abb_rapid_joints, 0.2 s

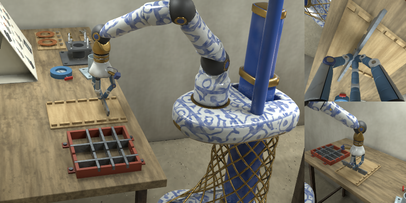R joints -29 40 -63 106 42 60 -43, 482 -129 918, 0 0 -100, 99 -14 0, 1, tips 0 -15 145, 5 3 146, -5 3 145. Torso joints 500. Base. Camera 1055 1457 1780, -40 -79 -46, -90 42 5
MoveAbsJ [-28.9,40.2,-62.9,106.3,41.7,60.4,-42.9], vmax, fine, tool0;
g_MoveTo 1.4;
Set_thumb [0.0,-15.0,145.5];
Set_index [4.9,2.7,145.9];
Set_middle [-4.8,2.7,145.4];
Set_torso [499.7];
Set_base [0.0,0.0,0.0];

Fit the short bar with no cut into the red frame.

MoveAbsJ [-32.4,38.2,-65.4,104.3,39.0,63.8,-42.9], vmax, fine, tool0;
g_MoveTo 33.2;
Set_thumb [0.0,12.0,127.9];
Set_index [-27.8,-15.6,113.3];
Set_middle [25.8,-15.3,114.2];
Set_base [0.0,-0.1,0.0];
